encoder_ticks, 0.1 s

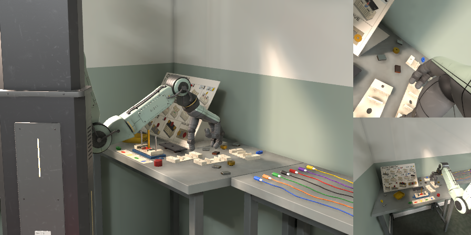R joints 61 8 114 4 -86 -4, 362 -442 61, 0 1 -100, 56 -83 -1, 77, tips 20 6 149, 30 103 150, 8 101 150, -13 49 80. Torso joints 622. Base. Camera -1642 -491 545, 98 7 -19, 7 -100 0
2743,2144,3347,2089,1066,2000,77,20,6,149,30,103,150,8,101,150,-13,49,80,622,0,0,2048

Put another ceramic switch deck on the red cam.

2772,2218,3234,2097,1114,1978,67,20,13,149,30,99,150,8,99,150,-13,49,79,622,0,0,2048
